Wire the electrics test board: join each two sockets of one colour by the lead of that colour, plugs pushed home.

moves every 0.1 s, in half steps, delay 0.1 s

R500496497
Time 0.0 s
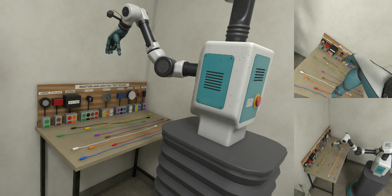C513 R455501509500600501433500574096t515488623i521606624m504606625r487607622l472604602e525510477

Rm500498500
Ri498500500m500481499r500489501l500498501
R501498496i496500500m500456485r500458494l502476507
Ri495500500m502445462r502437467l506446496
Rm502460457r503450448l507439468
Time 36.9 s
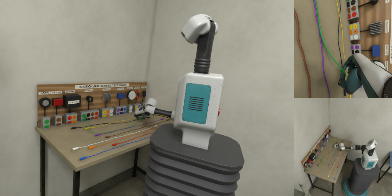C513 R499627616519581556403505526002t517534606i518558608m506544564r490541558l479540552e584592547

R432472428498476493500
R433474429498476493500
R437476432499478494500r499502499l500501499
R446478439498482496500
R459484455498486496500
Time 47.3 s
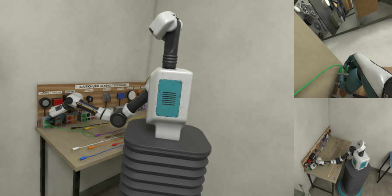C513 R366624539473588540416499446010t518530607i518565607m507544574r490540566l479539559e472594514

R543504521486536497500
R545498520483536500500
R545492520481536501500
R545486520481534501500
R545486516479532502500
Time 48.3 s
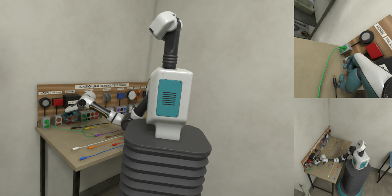C513 R387622548492599514400491503010t518530607i518565607m507544574r490540566l479539559e488602523

R533494514473530499500
R535496512474530498500
R533496514476530500500
R533498514477530501500
R535500515477532501500
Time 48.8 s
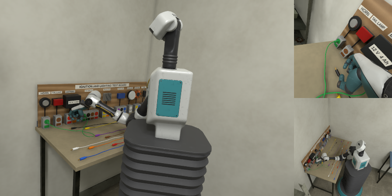C513 R395622551493600494405495531010t518530607i518565607m507544574r490540566l479539559e495603531

R537504516477532501500
R537512516476532504500
R538522513477532506500
R537526516480532509500
R537524518482532512500
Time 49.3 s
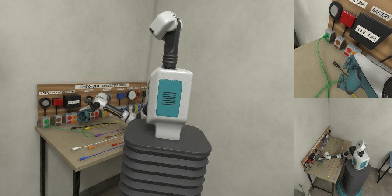C513 R404627554484596477418500557010t518530607i518565607m507544574r490540566l479539559e508604539

R537520518485532513500
R536516514486528512500
R530516511490524510500
R520516508494516509500
R511512505498510504500
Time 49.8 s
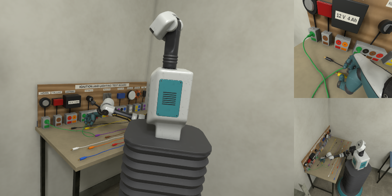C513 R411632558469591472432500574010t518530607i518565607m507544574r490540566l479539559e522603543

hold
R501498497500500500500
hold
hold
R500510500500496500500
R498526501500494500500
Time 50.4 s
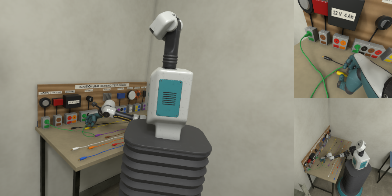C513 R412633558468591472433500575010t518530607i518565607m507544574r490540566l479539559e523603543

R498530501
R499524498500498500500t499505500i500496501
R501514497
R502508496t500504500i501495500
Ri501494500
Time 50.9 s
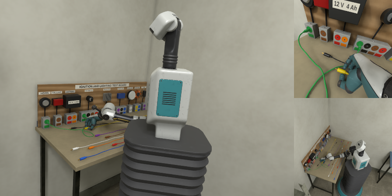C513 R411638559469591471431499573005t517534606i518563608m507544574r490540566l479539559e523604541

R504504495
R502502496t500501500i501494499
Rt500501499i500496498
Rt501509495i502489494m500500497r500500498l500500498
Rt502516490i503483489r500500497
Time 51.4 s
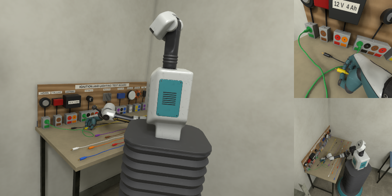C513 R411638559469591471431499573002t518535606i518559608m507544574r490540566l479539559e523604541

Rt502517490i504482489m500500497r500500497l501500497
Rt502517490m500500497r500500497
R507496500m500500497r500500497l501500498
R521482517499504498500i504482489m500500497r500500497l500500498
R536464536498512497500m500500497r500500497l500500498
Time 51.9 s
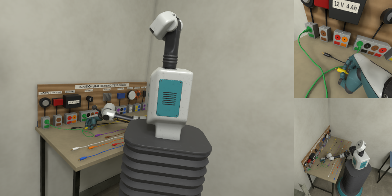C513 R412638559469591471431500573000t518536605i518558607m507544569r490540561l479540555e525603544

R544452554497522495500t502515492i504484491m500500497l500500498
R546450561495530493500t501511494i502488493m500500497r500501497l500501498
R539458558493536493500t501507496i502491495m500500497l500501498
R532464551492538491500l500501498
R524472546492536491500t501508496i502490495m500501498r500501499
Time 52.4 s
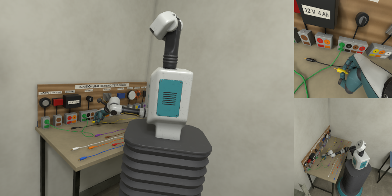C513 R423628573467591475450506587000t518535606i518557608m507544564r490541557l479541552e532588562

R522476546493536493500i502491496l500501499
R521484541491536494500r499501499
R520486540491538494500i501491495r499501499
R517488539491538494500r499501499
R514490539491538494500
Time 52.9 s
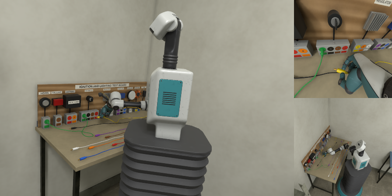C513 R428624585464591478481516597001t518535606i519557608m507545563r490542556l478542551e531579571

R513494537489536495500
R512494535491536497500
R510494537491536497500
R510496537489538498500
R510496537490536500500
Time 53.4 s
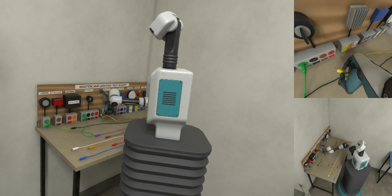C513 R431623595461590482514525596001t518535606i518557608m507545563r489542556l478542551e528576573

R512496535491536501500
R510498537489536502500
R510498537489538502500
R510500537488536503500
R509502535489534505500
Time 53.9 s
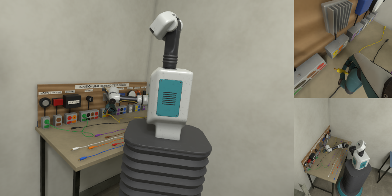C513 R433623605455588488543534583001t518535606i518557608m507545563r489542556l478542551e524574574

R508506536490534507500
R504510534491530508500
R498516528493524507500
R495516521495516503500
R495510511
